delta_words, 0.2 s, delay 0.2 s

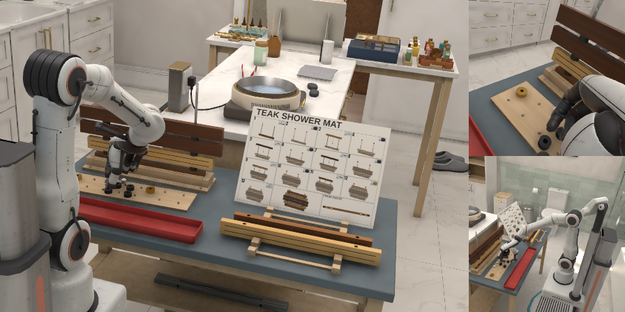R -318 800 1538, -31 95 -8, -21 1 98, 19, tips 23 36 155, 25 92 155, 8 62 104, -14 57 93, -30 56 84. Base. Camera 856, 3 41 91, 100 -7 0

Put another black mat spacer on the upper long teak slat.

R left 2 down 10 near 1 ccw 1 tipleft 1 close 5t501501500i500501501m501500502r500501501l501500501 B500500500
